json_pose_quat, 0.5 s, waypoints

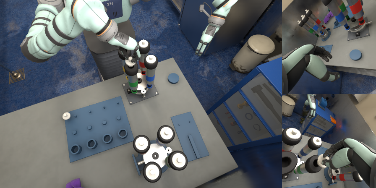R 539 12 1141, 0 -1 -100, 58 82 -1, 5, tips 13 31 104, 20 47 106, 5 50 105. L 502 359 1002, 0 0 -100, -71 71 0, 43, tips 13 -11 104, 20 -67 105, 5 -67 105. Base. Camera 878 -62 1578, -40 13 -91, 35 94 -2
{"right": {"position": [0.539, 0.012, 1.141], "rotation": [0.001, -0.302, -0.953, 0.003], "gripper": 0.005, "thumb": [0.013, 0.031, 0.104], "index": [0.020, 0.047, 0.106], "middle": [0.005, 0.050, 0.105]}, "left": {"position": [0.502, 0.359, 1.002], "rotation": [0.000, 0.382, -0.924, 0.002], "gripper": 0.043, "thumb": [0.013, -0.011, 0.104], "index": [0.020, -0.067, 0.105], "middle": [0.005, -0.067, 0.105]}, "base": [0.000, 0.000, 0.000]}

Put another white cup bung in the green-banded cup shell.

{"right": {"position": [0.540, 0.012, 1.139], "rotation": [0.000, -0.302, -0.953, -0.002], "gripper": 0.000, "thumb": [0.015, 0.043, 0.100], "index": [0.019, 0.042, 0.104], "middle": [0.005, 0.045, 0.103]}, "left": {"position": [0.502, 0.357, 1.003], "gripper": 0.044}}
